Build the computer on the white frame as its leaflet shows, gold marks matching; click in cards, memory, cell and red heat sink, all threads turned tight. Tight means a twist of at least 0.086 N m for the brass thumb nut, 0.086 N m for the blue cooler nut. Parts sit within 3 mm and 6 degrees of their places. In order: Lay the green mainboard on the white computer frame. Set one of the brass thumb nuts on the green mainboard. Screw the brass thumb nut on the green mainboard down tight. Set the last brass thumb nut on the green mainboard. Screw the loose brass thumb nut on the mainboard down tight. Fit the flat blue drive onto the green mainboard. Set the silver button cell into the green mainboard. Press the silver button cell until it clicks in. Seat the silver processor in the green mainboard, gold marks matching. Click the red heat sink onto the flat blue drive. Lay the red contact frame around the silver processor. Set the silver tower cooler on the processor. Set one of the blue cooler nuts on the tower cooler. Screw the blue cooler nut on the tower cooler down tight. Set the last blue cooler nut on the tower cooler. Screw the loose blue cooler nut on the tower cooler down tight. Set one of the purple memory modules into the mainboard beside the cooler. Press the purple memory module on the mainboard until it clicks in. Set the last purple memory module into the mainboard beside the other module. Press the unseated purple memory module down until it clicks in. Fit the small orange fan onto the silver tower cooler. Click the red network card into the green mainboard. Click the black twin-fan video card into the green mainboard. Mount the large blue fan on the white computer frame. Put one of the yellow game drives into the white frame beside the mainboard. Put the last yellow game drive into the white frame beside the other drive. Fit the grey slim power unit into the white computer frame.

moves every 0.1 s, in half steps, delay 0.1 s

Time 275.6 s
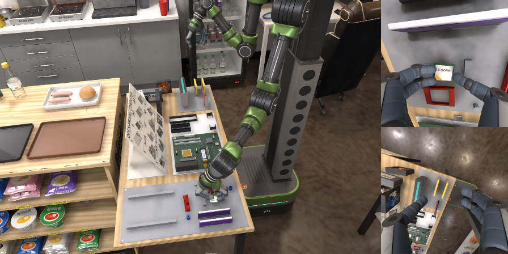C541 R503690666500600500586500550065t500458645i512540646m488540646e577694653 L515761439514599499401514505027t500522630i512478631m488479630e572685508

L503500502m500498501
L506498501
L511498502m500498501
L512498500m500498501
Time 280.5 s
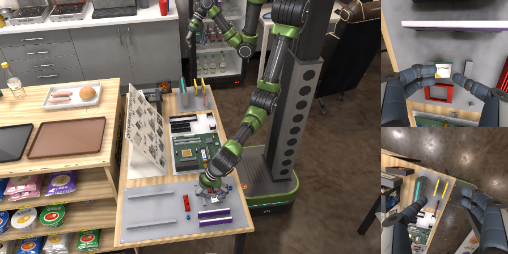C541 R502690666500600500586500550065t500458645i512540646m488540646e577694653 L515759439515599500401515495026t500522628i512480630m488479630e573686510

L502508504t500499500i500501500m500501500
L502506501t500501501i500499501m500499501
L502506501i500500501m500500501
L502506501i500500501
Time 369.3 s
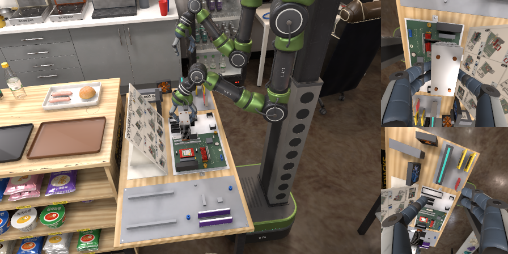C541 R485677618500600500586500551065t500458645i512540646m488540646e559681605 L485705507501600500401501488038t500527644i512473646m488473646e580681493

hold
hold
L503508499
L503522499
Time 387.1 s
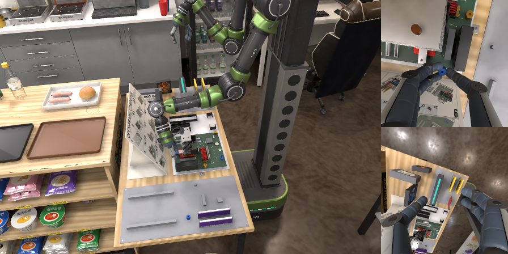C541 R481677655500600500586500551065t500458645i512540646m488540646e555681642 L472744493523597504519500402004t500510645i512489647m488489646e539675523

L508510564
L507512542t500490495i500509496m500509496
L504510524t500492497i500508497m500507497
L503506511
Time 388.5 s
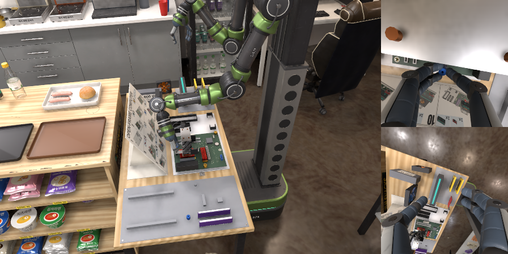C541 R481678655500600500586500551065t500458645i512540646m488540646e555681642 L473747504523597505520500402005t500510646i512489647m488489646e541675527

L503512499
L503512499
L500510500
L502508501
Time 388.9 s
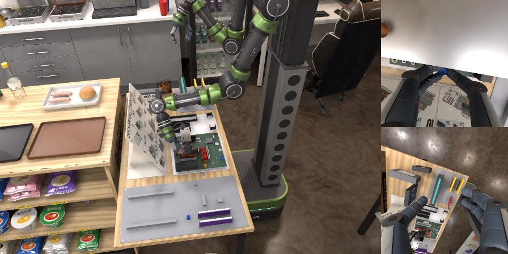C541 R481677655500600500586500551065t500458645i512540646m488540646e555681642 L473749504523597505520500402005t500510646i512489647m488489646e540675527

L502506501
L502504501
L502504501t500490496
Lt500489495i500508496m500507497
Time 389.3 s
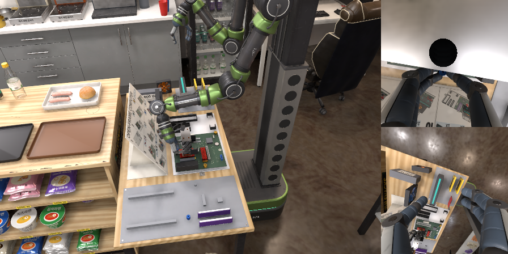C541 R481677655500600500586500551065t500458645i512540646m488540646e555681642 L473750504523597505520500402005t500511646i512489647m488490646e540675527

L502498501t500487494i500510496m500508497
hold
hold
hold
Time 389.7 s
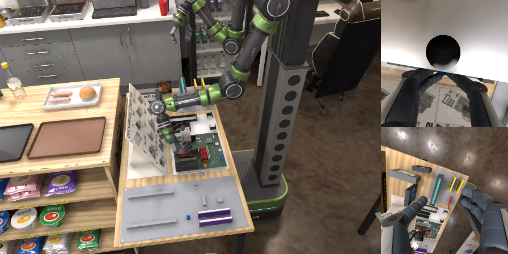C541 R481678655500600500586500551065t500458645i512540646m488540646e555681642 L473750504523597505520500402004t500510646i512490646m488490646e540675527

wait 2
Lt500492496i500506497m500506498
Lt500498499i500502499m500501499
Lt500501500i500499500m500499500
Lt500502500i500497500m500497500
Lt500503500i500496500m500496500
Lt500506500i500494500m500494500
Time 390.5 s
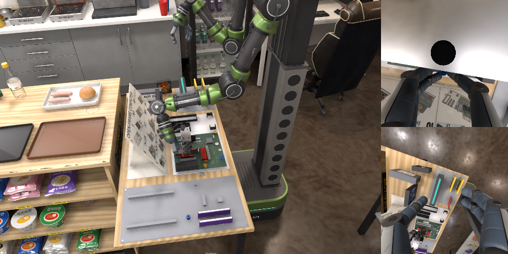C541 R481677655500600500586500551065t500458645i512540646m488540646e555681642 L473750504523597505520500402009t500513646i512487647m488488646e540675527

Lt500515499i500487500m500486500
Lt500521500i500480500m500479501
Lt500524500i500475500m500474501
Lt500518500m500482500
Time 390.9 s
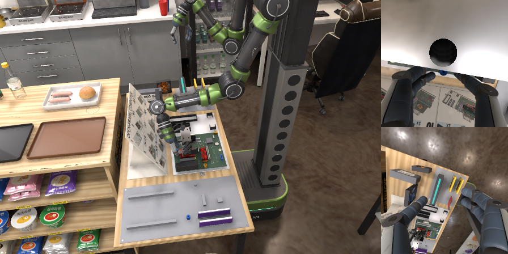C541 R481678655500600500586500551065t500458645i512540646m488540646e555681642 L473750504523597505520500402042t500530646i512472647m488471646e540675527

Lm500490500
hold
Lt500501500
hold
L501498503501500498500
L500498507508504495500
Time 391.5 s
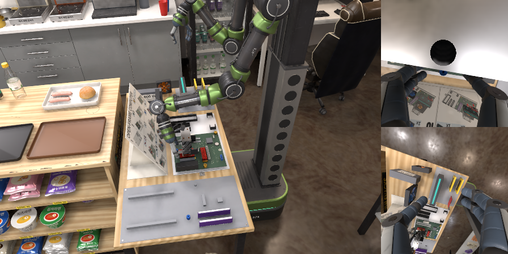C541 R481678655500600500586500551065t500458645i512540646m488540646e555681642 L473750504523597505520500402070t500544646i512457647m488458647e540675527

L499496516517508492500
L499496521526514488500
L497496524527514486500
L492496516523512489500
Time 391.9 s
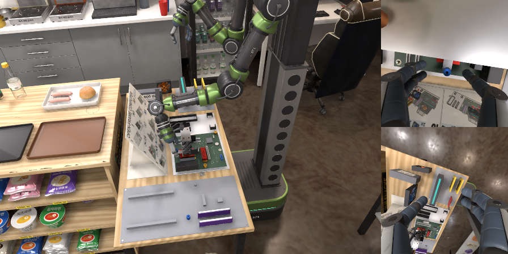C541 R481678655500600500586500551065t500458645i512540646m488540646e555681642 L472750507528595511516507402070t500544646i512457647m488458647e537674526

L488498509
L491498504507504497500
L494498501503502499500
hold
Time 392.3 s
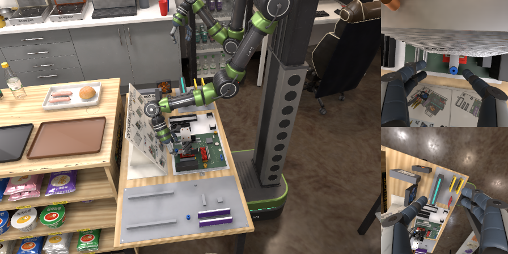C541 R481678655500600500586500551065t500458645i512540646m488540646e555681642 L471750509533592520512516402070t500544646i512457647m488458647e533672525

hold
hold
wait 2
L525500513
L542500526
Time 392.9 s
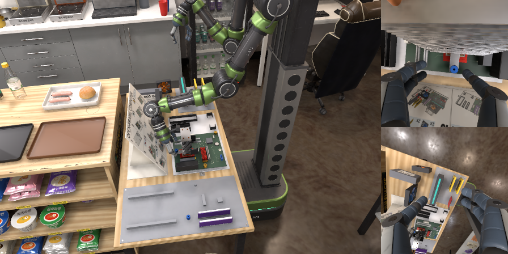C541 R481678655500600500586500551065t500458645i512540646m488540646e555681642 L470750509533592520511517402070t500544646i512457647m488458647e532672525

L536500537
L509498539
L483498532
L471500524
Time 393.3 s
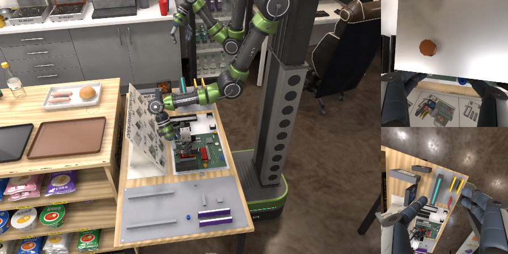C541 R481677655500600500586500551065t500458645i512540646m488540646e555681642 L475750515533592520511517402071t500546646i512457647m488458647e538674527

L461498509
L456498491t500492500
L470498469t500488500
L498498458t500484500
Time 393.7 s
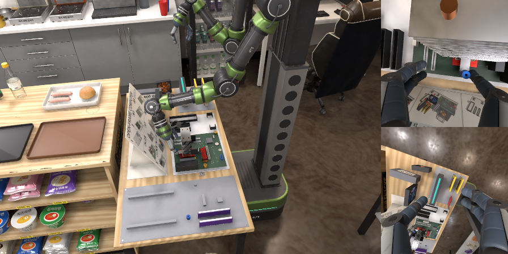C541 R481677654500600500586500551065t500458645i512540646m488540646e555681642 L470750514534592520513516402079t500554645i512457647m488458647e532672527

L534498476t500487500
L553496502t500495500
L541496525t500502500
L514498534t500502500
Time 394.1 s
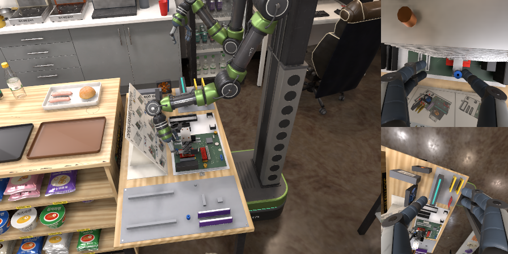C541 R481678655500600500586500551065t500458645i512540646m488540646e555681642 L474750512533592520511517402067t500541645i512457647m488458647e536673526

L483500532t500502500
L468500525t500502500
L460500508
L456498491t500495501
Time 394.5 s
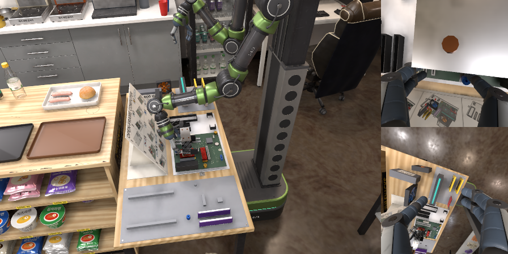C541 R481677655500600500586500551065t500458645i512540646m488540646e555681642 L474750516535592520513516402076t500550645i512457647m488458647e536673528

L468498468t500490501
L495498459t500485501
L532498475t500487500
L553496502t500496500
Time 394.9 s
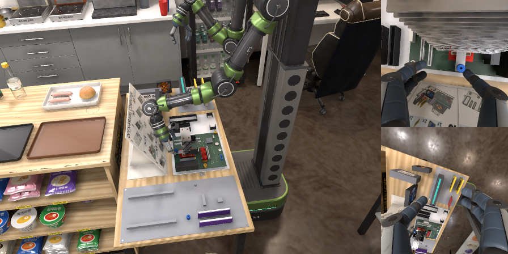C541 R480678655500600500586500551065t500458645i512540646m488540646e555681642 L469750511534592520512517402069t500543646i512457647m488458647e531671526

L541496525t500502500
L511498535
L483500532t500502500
L469502523
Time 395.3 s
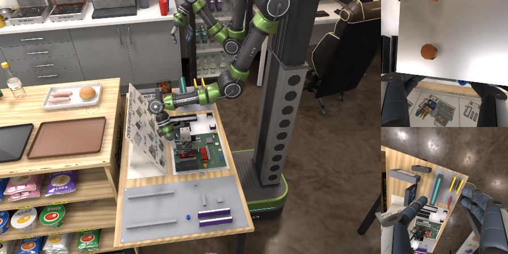C541 R482677655500600500586500551065t500458645i512540646m488540646e555681642 L475749515533592520511517402070t500545646i512457647m488458647e538674527

L460500508
L455500493t500494500
L471498470t500489500
L499498460t500485500
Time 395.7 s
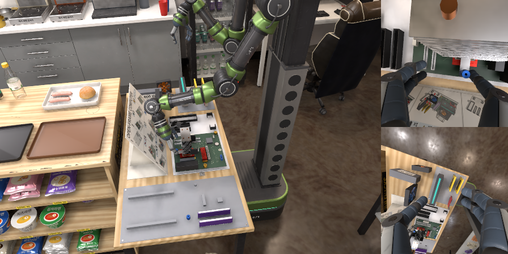C541 R481677654500600500586500551065t500458645i512540646m488540646e555681642 L470750515534592520513516402079t500554645i512457647m488458647e532672527

L535498474t500487500
L553498502t500496500
L539498524t500502500
L511498535
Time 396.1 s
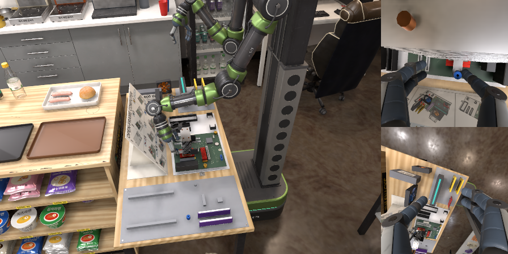C541 R481678655500600500586500551065t500458645i512540646m488540646e555681642 L474750512534592520511517402067t500541645i512457647m488458647e536673526

L483498532t500503500
L469500523
L460500508
L456498491t500493501
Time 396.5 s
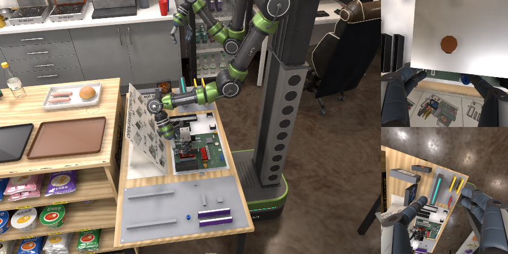C541 R481677655500600500586500551065t500458645i512540646m488540646e555681642 L474750516534592520513516402078t500552645i512457647m488458647e536673528

L471498470t500488501
L499498460t500485501
L535498474t500487500
L554498503t500496500
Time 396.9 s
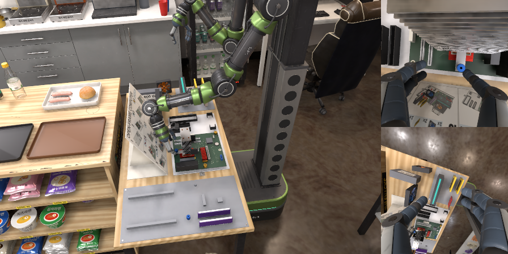C541 R480678655500600500586500551065t500458645i512540646m488540646e555681642 L469750511534592520512517402068t500543646i512457647m488458647e531671526

L541498525t500502500
L511498535t500503500
L481498531
L469500523
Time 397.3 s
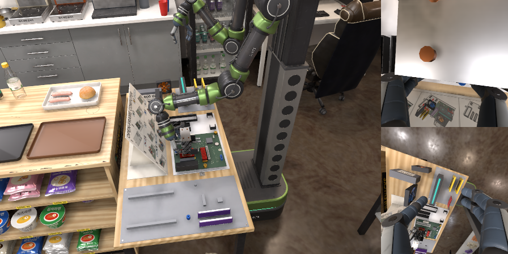C541 R482677655500600500586500551065t500458645i512540646m488540646e555681642 L475750515533592520511517402070t500544646i512457647m488458647e538674527

L460500508
L456500491t500494500
L471498470t500489500
L499498460t500485500
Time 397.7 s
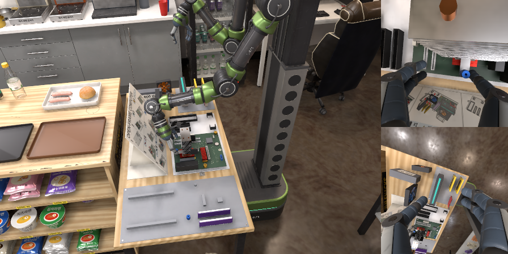C541 R481677654500600500586500551065t500458645i512540646m488540646e555681642 L470750514534592520513516402079t500553645i512457647m488458647e532672527

L535498474t500487500
L553496502t500496500
L539496524t500502500
L511498535t500503500
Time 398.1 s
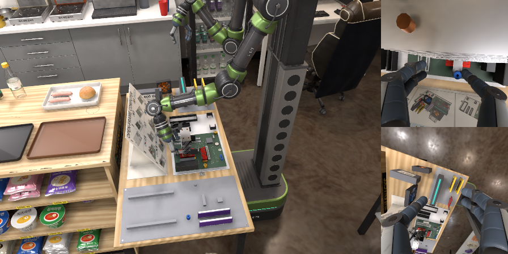C541 R481678655500600500586500551065t500458645i512540646m488540646e555681642 L474750512534592520511517402067t500541645i512457647m488458647e536673526

L483500532
L469502523
L460500508
L456498491t500494501
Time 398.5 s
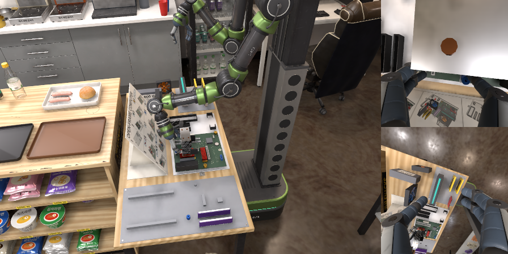C541 R481677655500600500586500551065t500458645i512540646m488540646e555681642 L474750516534592520513516402077t500552645i512457647m488458647e536673528

L471498470t500489501
L496498457t500485501
L512498462t500487500
Lt500496500
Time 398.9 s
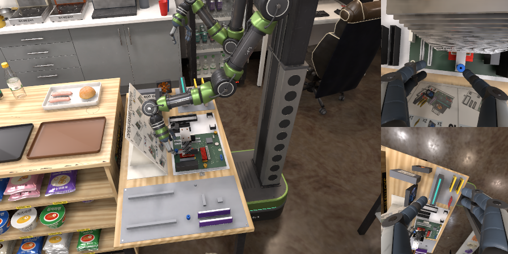C541 R480678655500600500586500551065t500458645i512540646m488540646e555681642 L469750511534592520512517402069t500543646i512457647m488458647e531671526

L509496489t500502500
Lt500504500
hold
Lt500502500
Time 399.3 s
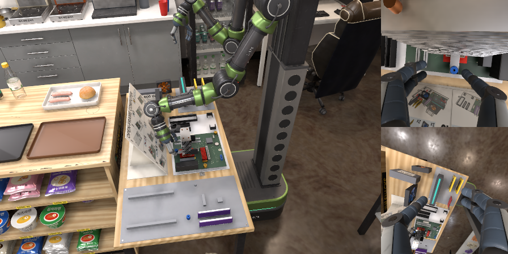C541 R481677655500600500586500551065t500458645i512540646m488540646e555681642 L471750509533592520511517402068t500543646i512457647m488458647e533672525

L500500500
L505500503
L525498513
L542498526
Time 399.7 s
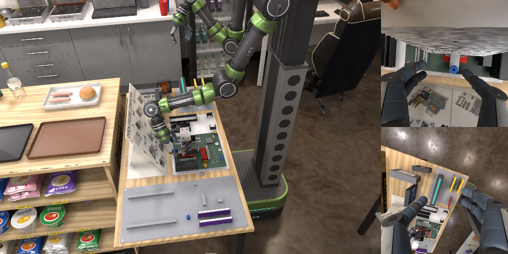C541 R481678655500600500586500551065t500458645i512540646m488540646e555681642 L471750509534592520511517402070t500544646i512457647m488458647e533672525

L533498534
L507498537
L483498532
L469500523
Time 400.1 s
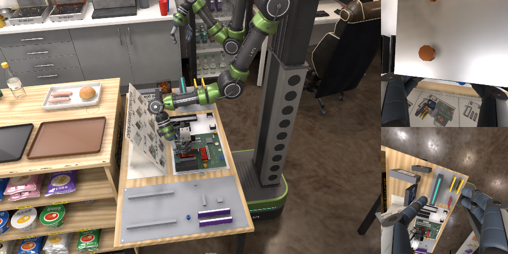C541 R481677655500600500586500551065t500458645i512540646m488540646e555681642 L475750515533592520511517402071t500545646i512457647m488458647e538674527

L461500506
L456500491t500493500
L473498471t500487500
L501498461t500485500
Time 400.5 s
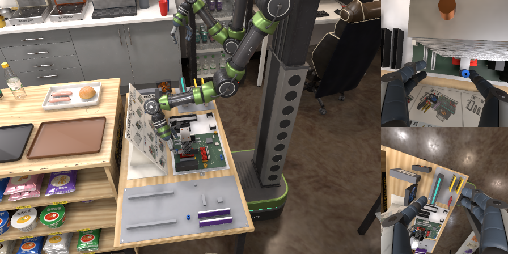C541 R481677654500600500586500551065t500458645i512540646m488540646e555681642 L470750514534592520512516402079t500553645i512457647m488458647e532672527

L536498475t500487500
L556498501t500495500
L539498524t500502500
L511498535
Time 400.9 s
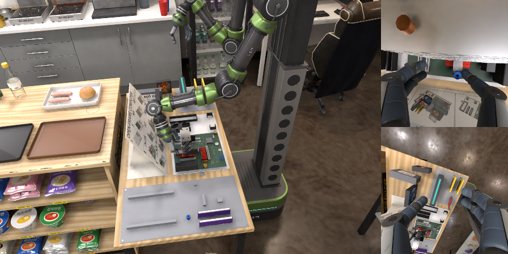C541 R481678655500600500586500551065t500458645i512540646m488540646e555681642 L474750512534592520511517402066t500540645i512457647m488458647e536673526

L483498532t500503500
L469500523t500502500
L460500508
L455498493t500495501
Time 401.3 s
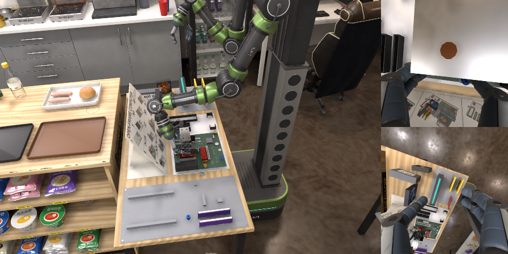C541 R481677655500600500586500551065t500458645i512540646m488540646e555681642 L474750516534592520513516402076t500551645i512457647m488458647e536673528

L471498470t500490501
L498498458t500485501
L533498473t500487500
L553498502t500496500
